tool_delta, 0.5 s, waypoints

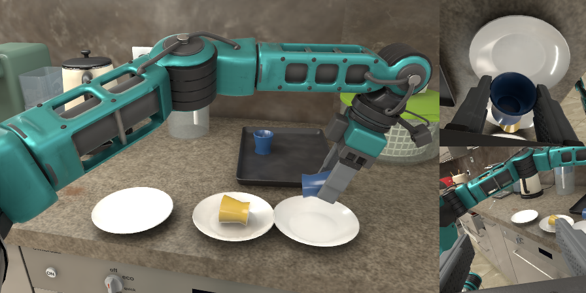R 163 146 127, -63 7 77, 77 4 63, 94. L 174 309 515, -35 93 10, -21 3 -98, 49. Camera 1318, -1 42 91, 100 1 0

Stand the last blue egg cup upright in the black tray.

R500500500 L492469483508537487494
